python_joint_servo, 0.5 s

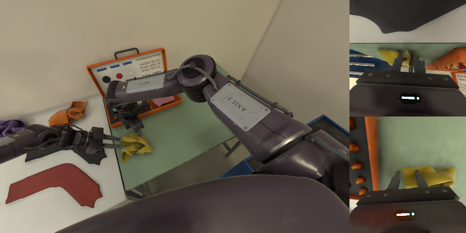R joints 89 -11 -119 57 -65 14 45, 511 74 28, 0 0 -100, -90 -44 0, 40. L joints 84 57 -122 91 -25 36 40, 467 175 32, -3 -74 -67, 100 -3 -1, 29. Torso joints 739. Base. Head -16 54. Camera 126 -17 640, 56 -16 -82, -27 -96 0
right.servo_j([1.550, -0.189, -2.072, 0.996, -1.128, 0.243, 0.787])
right.gripper.move(0.040)
left.servo_j([1.468, 1.002, -2.123, 1.586, -0.436, 0.627, 0.701])
left.gripper.move(0.029)
torso.move(0.739)
base.move(0.000, 0.000, 0.000)
head.move(-0.278, 0.949)

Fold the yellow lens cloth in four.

right.servo_j([1.526, -0.200, -2.085, 0.972, -1.114, 0.237, 0.780])
left.servo_j([1.422, 0.957, -2.103, 1.571, -0.405, 0.593, 0.720])
head.move(-0.280, 0.949)
